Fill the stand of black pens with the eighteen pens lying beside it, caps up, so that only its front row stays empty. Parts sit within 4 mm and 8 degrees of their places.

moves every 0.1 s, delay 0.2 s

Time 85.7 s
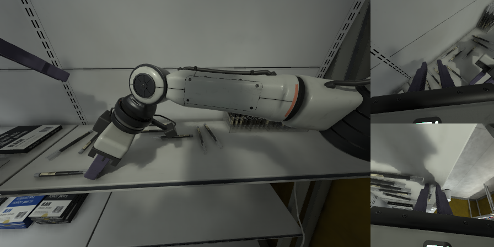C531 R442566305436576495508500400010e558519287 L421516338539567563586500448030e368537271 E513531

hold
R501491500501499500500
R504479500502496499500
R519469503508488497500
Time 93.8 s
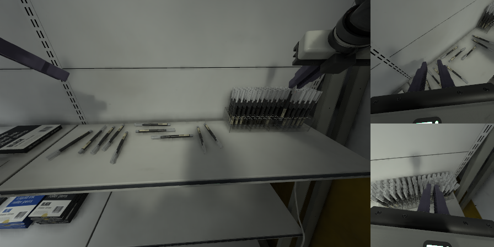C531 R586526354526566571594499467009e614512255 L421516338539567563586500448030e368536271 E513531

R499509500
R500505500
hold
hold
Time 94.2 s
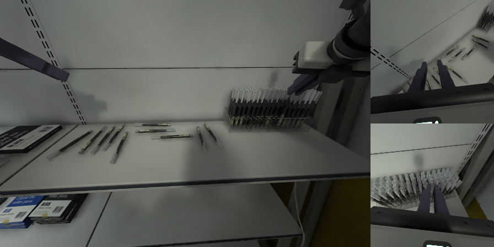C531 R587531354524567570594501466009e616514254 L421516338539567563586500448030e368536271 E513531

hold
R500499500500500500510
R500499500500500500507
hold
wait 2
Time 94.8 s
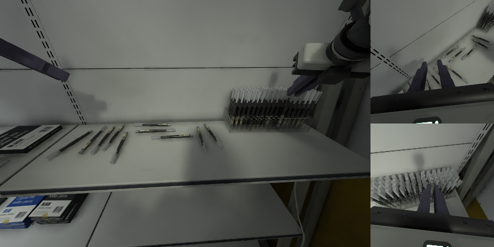C531 R587531354524567570594501467009e616514254 L421516338539567563586500448030e368536271 E513531

hold
hold
hold
hold
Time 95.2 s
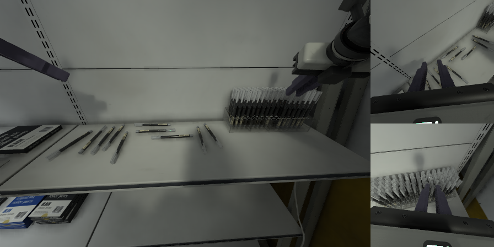C531 R587531354524567570594501467016e616514254 L421516338539567563586500448030e368536271 E513531

R497493492
R492486484500501502500
R477485479501507510500
R461490478502515518508
R448500484502518524500e482487514
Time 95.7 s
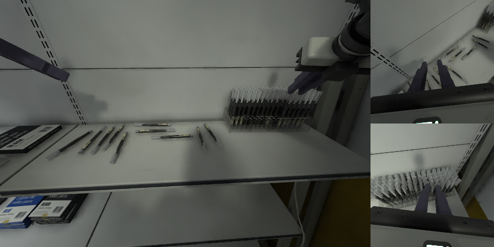C531 R586528351524567570594502466016e616513253 L421516338539567563586500448030e368536271 E513531

R441509492500517527500e479491519
R438516497498515529500e478498523
R437519501496513530500e479504524
R436521503493510529500e479508525
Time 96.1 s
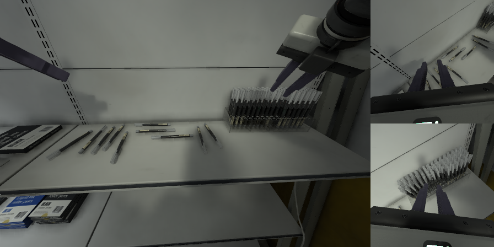C531 R565527344517572567577532445024e610508259 L421516338539567563586500448030e368536271 E513531

R436522504491508529500e480511524
R436522505488507529500
R437522505486505529500
R438523506482504527500
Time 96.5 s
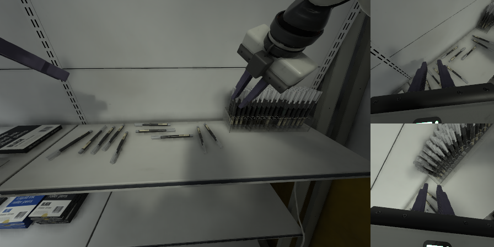C531 R537536345494581558547554430024e600511269 L421516338539567563586500448030e368536271 E513531

R440522507479503526500
R442522506475502525500e466523523
R447522506473502522500
R457520505473502518500
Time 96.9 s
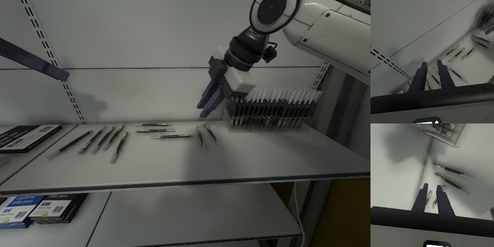C531 R509546347463586536520545413024e588520281 L421516338538567563586500448030e368536271 E513531

R467518503475502515500
R480514502482502510500
R491509501489501505500
R497504501
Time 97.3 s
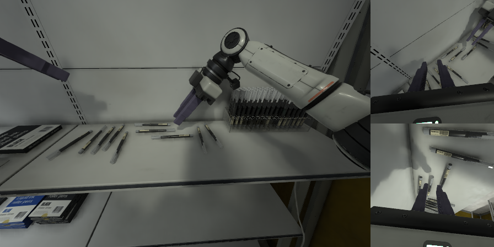C531 R490555349439580502509510401024e569529289 L421516338538567563586500448030e368536271 E513531

hold
R501500500500501500500
R501500500
hold
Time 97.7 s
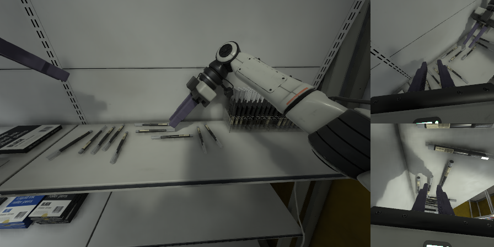C531 R487558349436577495508500400024e563531290 L421516338538567563586500448030e368536271 E513531

R500501501
R501507503
R501514505501501500500
R501516504
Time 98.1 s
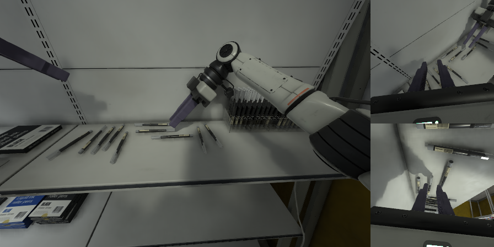C531 R487558349436576495507500400024e564531290 L421516338539567563586500448030e368536271 E513531

R501514501500501500500
R500510500
R499506500
R500503500
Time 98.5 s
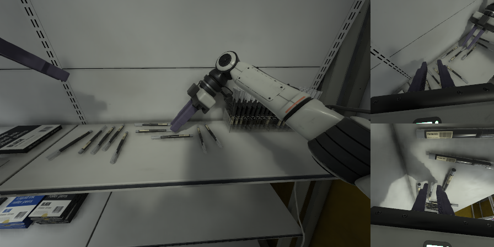C531 R487564351436576496506500400024e565535290 L421516338539567563586500448030e368536271 E513531

hold
hold
R500501500500500500476
hold
hold
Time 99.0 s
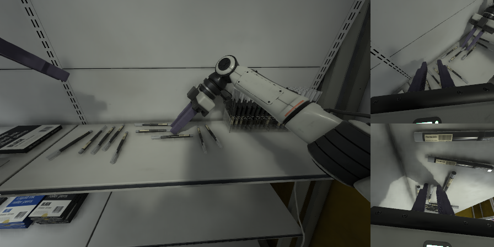C531 R487565351436576497506500400024e566536290 L421516338539567563586500448030e368536271 E513531

hold
hold
hold
hold
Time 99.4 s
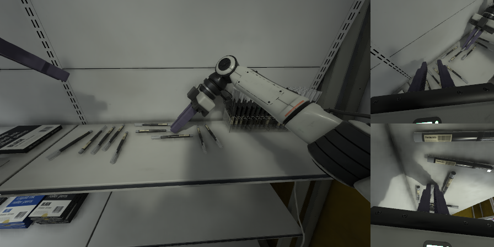C531 R487566350435576496506500400009e566536290 L421516338539567563586500448030e368536271 E513531

hold
R500492501502499500500
R501482501507498500500
R503474501519495499500e524490495
R508470501531492498500e540491491
R518465499537492495500e548489486
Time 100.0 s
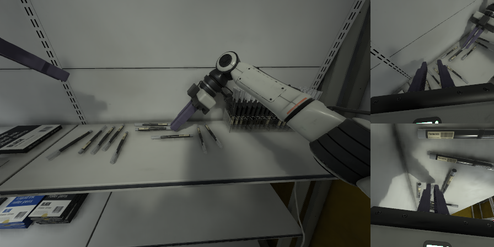C531 R488562351436577499507505400009e567534290 L421516338539567563586500448030e368536271 E513531

R527460496537495492500e550485480
R536458492534498488500
R544459488529500484500
R550461486525501480500
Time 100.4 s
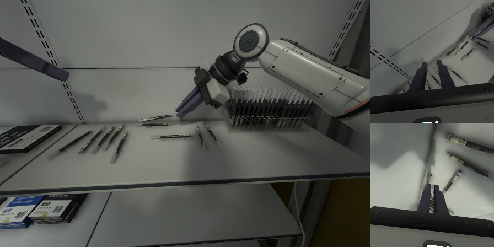C531 R495547351441573533519553417009e587529283 L421516338539567563586499448030e368536271 E513531

R555464486521503477500
R559469486517504474500e521471471
R561473487514504472500e517472471
R562477488511504468500
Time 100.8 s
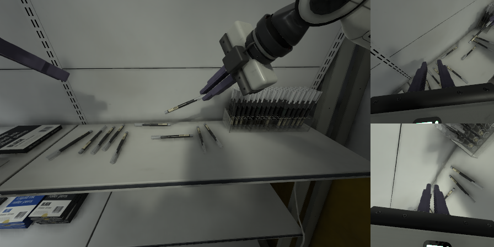C531 R517529345462567563536574443009e602518271 L421516338539567563586499448030e368536271 E513531

R562481489509503465500
R559485492505501461500
R556490495502500459500e501483485
R551495500499498457500e500486488
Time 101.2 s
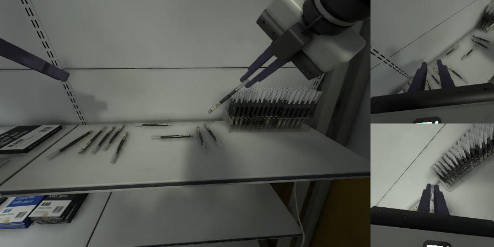C531 R544519340496563578566560455009e608508260 L421516338539567563586500448030e368537271 E513531

R546499505497495457500e500492492
R536504512494493462500e500497497
R527508517494493469500e499500501
R516509517496495480500
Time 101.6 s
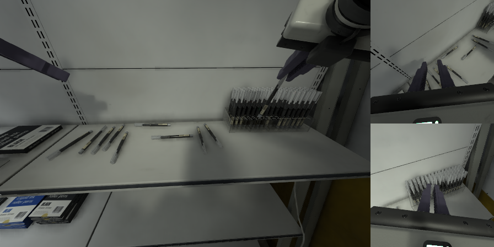C531 R566516340530554579591509459009e609503254 L421516338539567563586500448030e368537271 E513531

R506508515498497490500
R501505509499499496500
hold
hold
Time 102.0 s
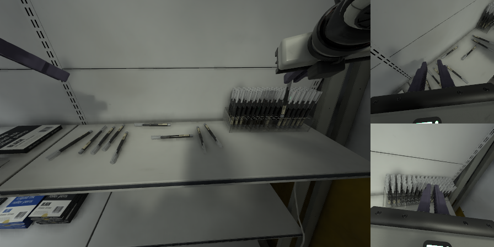C531 R574519347541547578591476467009e609504255 L421516338538567563586500448030e368536271 E513531

hold
R501502509
R502504517
R501506513
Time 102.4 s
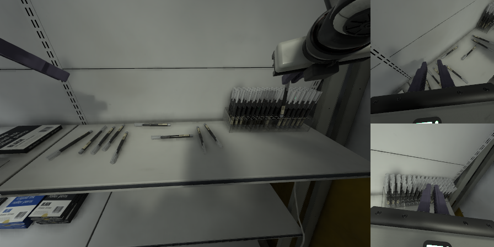C531 R574520348541547578591475467009e609504256 L421516338539567563586500448030e368537271 E513531

R500505504500500500500
R498503499
R498502498499500501500
R500501500499500503500
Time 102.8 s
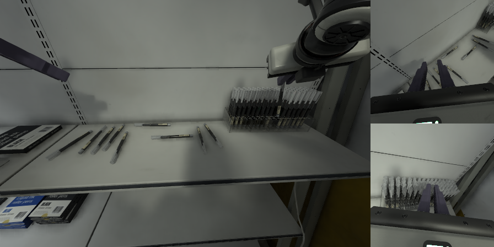C531 R574522352541547578591475467009e608505258 L421516338539567563586500448030e368537271 E513531

R504500502498500506500
R511500504496500511500
R517501505495500516500
R519505505496500517500
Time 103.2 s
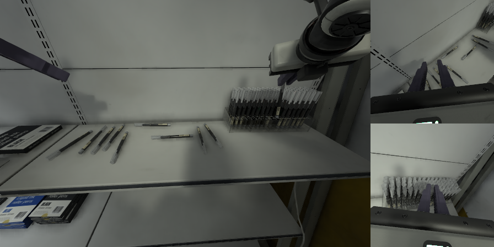C531 R575522352538552577592480467009e608506258 L421516338539567563586500448030e368537271 E513531

R516509504497499514500
R509512502499499508500e509507493
R502514500500500502500
R499515499
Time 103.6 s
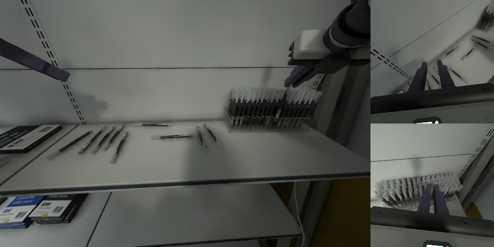C531 R583525354525563573595499469009e613510255 L421516338539567563586500448030e368536271 E513531

R499515500
R500509500
hold
hold
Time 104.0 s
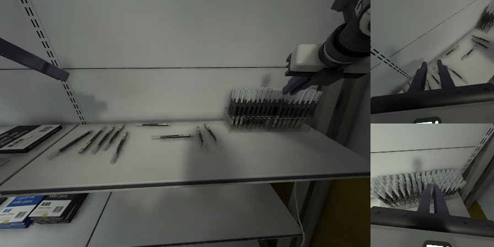C531 R583531354525563573595499468009e615513254 L421516338539567563586500448030e368536271 E513531

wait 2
R500500500500500500510
R499500500500500500507
hold
R500500500
hold
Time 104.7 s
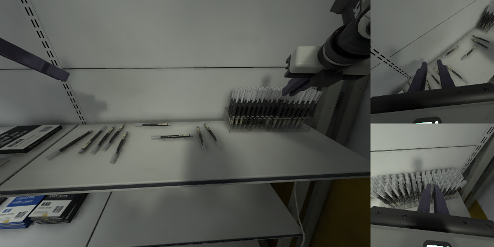C531 R583531354525563573595499468009e616513254 L421516338539567563586500448030e368536271 E513531

hold
hold
hold
hold
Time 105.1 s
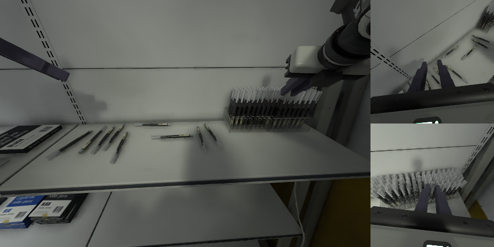C531 R583531354525563573595499468016e616513254 L421516338539567563586500448030e368536271 E513531

R497493492
R493486484499498499500
R486485479494486493500
R481488478488474487508
R475493480486466484500
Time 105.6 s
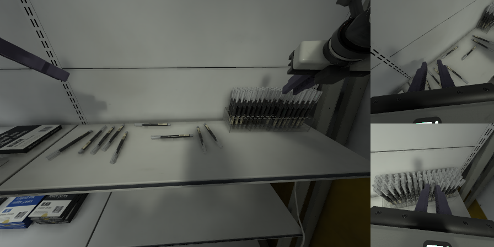C531 R581528351524563573595498470016e616512253 L421516338539567563586500448030e368536271 E513531

R471498482488462483500e500496497
R468502484491460483500e501499498
R468504485494459484500e501503501
R468507487496459485500e501507504
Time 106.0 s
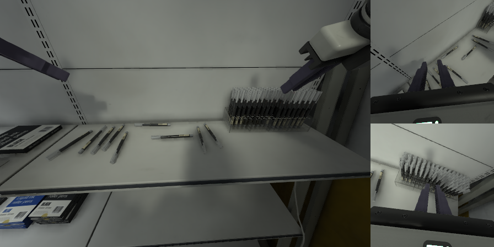C531 R571525342506573568595475519024e616510250 L421516338539567563586500448030e368536271 E513531

R468509488499458485500e501509505
R468510489502458485500e502510505
R469511489505458485500e502511506
R469513490508459485500e501512507
